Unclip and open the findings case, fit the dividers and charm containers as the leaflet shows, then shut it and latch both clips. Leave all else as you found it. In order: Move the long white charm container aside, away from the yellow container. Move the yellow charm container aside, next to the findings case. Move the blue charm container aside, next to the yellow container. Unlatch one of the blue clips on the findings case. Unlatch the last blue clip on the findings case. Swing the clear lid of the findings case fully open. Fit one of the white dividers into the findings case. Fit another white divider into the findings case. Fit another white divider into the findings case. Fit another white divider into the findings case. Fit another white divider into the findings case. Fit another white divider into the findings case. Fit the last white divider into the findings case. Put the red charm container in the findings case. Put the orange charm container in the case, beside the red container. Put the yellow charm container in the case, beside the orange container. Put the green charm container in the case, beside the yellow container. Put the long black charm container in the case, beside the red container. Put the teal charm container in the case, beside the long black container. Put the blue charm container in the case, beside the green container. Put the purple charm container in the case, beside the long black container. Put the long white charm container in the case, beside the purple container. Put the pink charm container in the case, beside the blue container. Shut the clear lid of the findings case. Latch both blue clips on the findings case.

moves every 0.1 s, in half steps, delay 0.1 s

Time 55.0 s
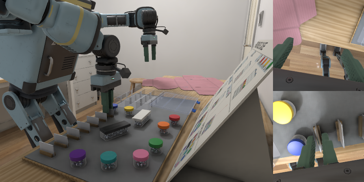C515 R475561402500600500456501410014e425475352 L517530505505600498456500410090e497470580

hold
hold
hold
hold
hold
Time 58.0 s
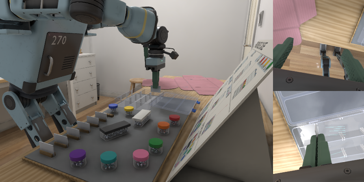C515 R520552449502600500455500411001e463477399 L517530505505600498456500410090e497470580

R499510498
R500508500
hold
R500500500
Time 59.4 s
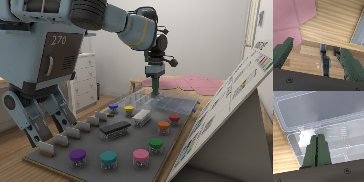C515 R520560448501600500455500411001e463481401 L517530505505600498456500410090e497470580

hold
hold
R500496500
R500478500
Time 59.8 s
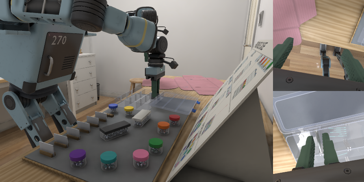C515 R520561448501600500455500411016e464482401 L517530505505600498456500410090e497470580

R498460497500500500510
R481450477
R459454453
R442470433
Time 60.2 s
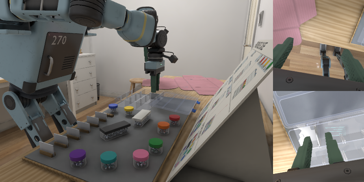C515 R519554447502600500455500411026e463478397 L517530505505600498456500410090e497470580

R432490426501500502500
R428500421e448480414
R429502423
R429500423500500503500
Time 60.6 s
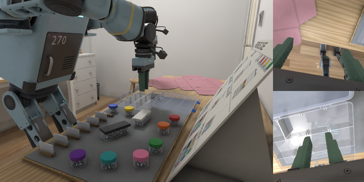C515 R505550432502600500455501411026e453472378 L517530505505600498456500410090e497470580

R428502424
R431500424
R432500423501500502500
R431500422e419492440
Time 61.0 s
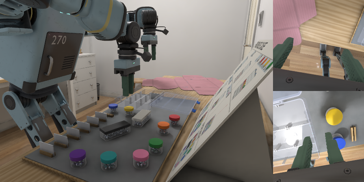C515 R490550415501600500455500411026e439470363 L517530505505600498456500410090e497470580

R431502424
R435506431
R444512439
R464520460
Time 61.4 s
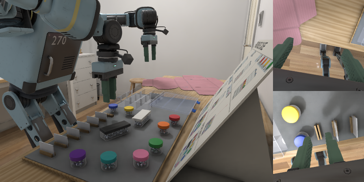C515 R474551397501600500455501411026e417470349 L517530505505600498456500410090e497470580

R483524480
R496516495
R500506500500498500500
R500500500
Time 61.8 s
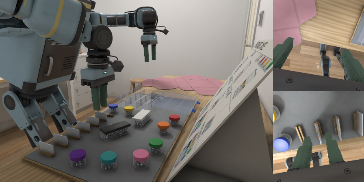C515 R471555393500600500455500411026e414472348 L517530505505600498456500410090e497470580

hold
R500502500500500500494
R502514499
R500526497498498501494
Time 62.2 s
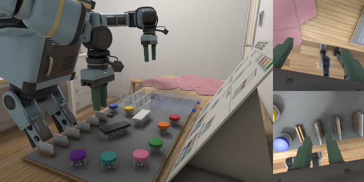C515 R471555393501600500456500410020e414472347 L517530505505600498456500410090e497470580

R499528498
R498524501
R500514500
hold
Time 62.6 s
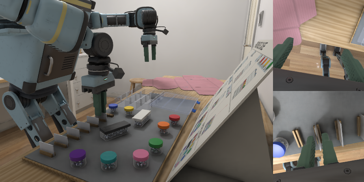C515 R471561393500600499457499410014e416475348 L517530505505600498456500410090e497470580

hold
R500500500500500500486
hold
hold
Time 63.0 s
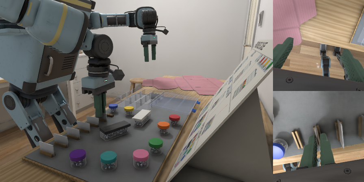C515 R471561393500600499457500410002e416475348 L517530505505600498456500410090e497470580

hold
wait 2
R500478500e496484498
R502456503e493474497
R516440515e509472506
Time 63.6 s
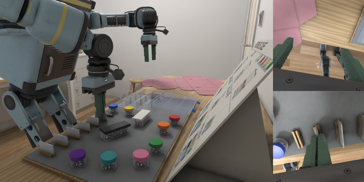C515 R471558393500600499457500410001e415472348 L517530505505600498456500410090e497470580

R533438535e535472517
R554460555e561480530
R568486567500502500500e582492545
R576498574e590502556
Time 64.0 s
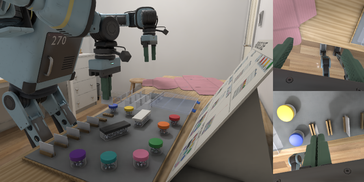C515 R479548401500600499457500410001e427468354 L517530505505600498456500410090e497470580

R574502575e586506561
R574498575e578502564
R573500573499502498500
R574500572
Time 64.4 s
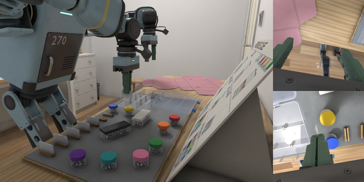C515 R493548416500600500456500410001e441469364 L517530505505600498456500410090e497470580

R574500572
R569502568
R561508560500500497500
R543514543
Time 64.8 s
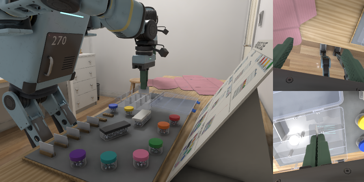C515 R509548431500600499455499411001e454471380 L517530505505600498456500410090e497470580

R521520522
R507514507
hold
R502500499
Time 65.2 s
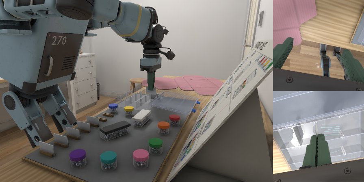C515 R514551437501600499455500411001e459475388 L517530505505600498456500410090e497470580

hold
hold
R502504499500502500500
R503508498
R502512499
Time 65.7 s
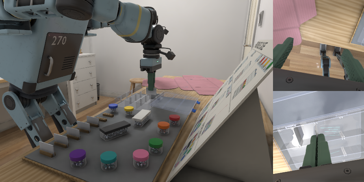C515 R515551437501600500455500411001e459475388 L517530505505600498456500410090e497470580

R500512500
R500508500
hold
hold
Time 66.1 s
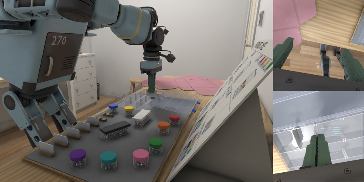C515 R515554437501600499454500411001e459476388 L517530505505600498456500410090e497470580

hold
R500512500
R500524500
R500530500
R500526500e501508504
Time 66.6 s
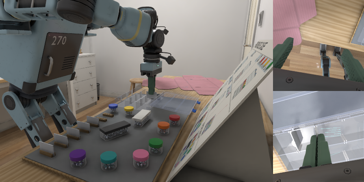C515 R515556437501600499455500411001e459478389 L517530505505600498456500410090e497470580

R500520500e501504504
R500512500500500500515
R500506500
hold
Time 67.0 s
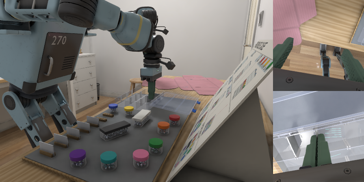C515 R515560437501600499455500411003e459479390 L517530505505600498456500410090e497470580

hold
R500496500
R500480500
R496462495500500500510
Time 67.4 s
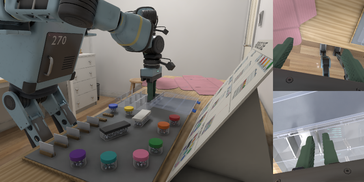C515 R515561437501600500455500411016e459479390 L517530505505600498456500410090e497470580

R479450478
R458454456
R443472438
R433490428501500502500
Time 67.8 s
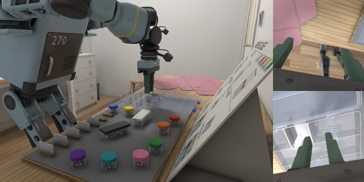C515 R511551432501600499455500411026e456473382 L517530505505600498456500410090e497470580

R431498424501498502500
R431500424e433484428
R432500426
R432500426
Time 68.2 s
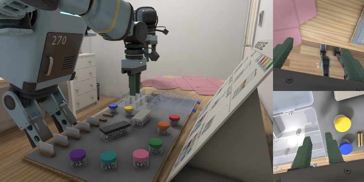C515 R497550417502600500455501410026e443470366 L517530505505600498456500410090e497470580

R429502426
R432500426
R432500426500498503500
R432502426
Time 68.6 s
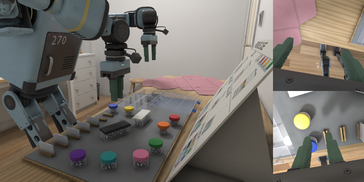C515 R482550400502600500455500410026e425470353 L517530505505600498456500410090e497470580

R436506432e415502465
R446512443e427502474
R466520463
R484524482
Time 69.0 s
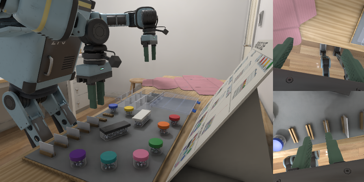C515 R468551386501600500456500410026e408470345 L517530505505600498456500410090e497470580

R495516494
R500504497500500500500
R500500500
hold
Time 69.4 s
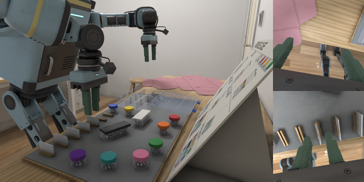C515 R466555383500600499456500410026e405472345 L517530505505600498456500410090e497470580

R501502502500500500494
R501514502
R502526499500500500491
R500530500
